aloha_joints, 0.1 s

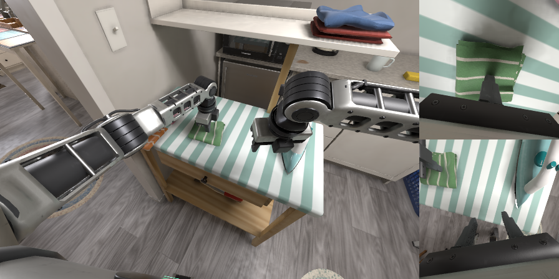R joints 82 37 -86 122 67 -90 73, 408 -102 1017, 30 0 -95, 18 -98 5, 54. L joints 61 5 -56 45 47 -84 -69, 589 91 879, 10 -2 -100, 98 -18 10, 0. Torso joints 485. Base. Head 9 49. Camera 117 12 1355, 65 10 -75, 15 -99 0
[1.066, 0.093, -0.977, 0.793, 0.816, -1.463, -1.197, 0.00, 1.432, 0.654, -1.503, 2.130, 1.163, -1.578, 1.272, 0.49, 0.485, 0.000, 0.000, 0.000, 0.151, 0.850]

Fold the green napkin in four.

[1.062, 0.087, -0.979, 0.777, 0.813, -1.449, -1.202, 0.00, 1.432, 0.654, -1.503, 2.130, 1.163, -1.578, 1.272, 0.49, 0.485, 0.000, 0.000, 0.000, 0.151, 0.850]
